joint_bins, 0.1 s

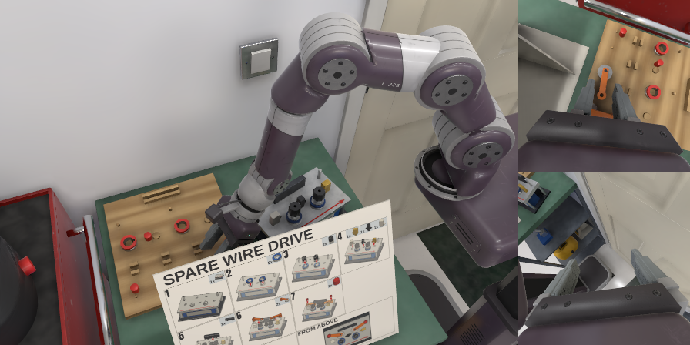R joints 52 -4 51 120 55 49 24, 270 -233 189, 32 59 -74, 82 -56 -9, 94. L joints 70 35 33 101 -144 28 -10, 154 637 84, -8 59 -80, 99 13 0, 34. Torso joints 826. Base. Camera -293 706 884, 59 -23 -77, -36 -93 0

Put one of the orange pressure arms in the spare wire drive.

128 128 128 128 128 128 128 255 128 128 128 128 128 128 128 93 128 128 128 128
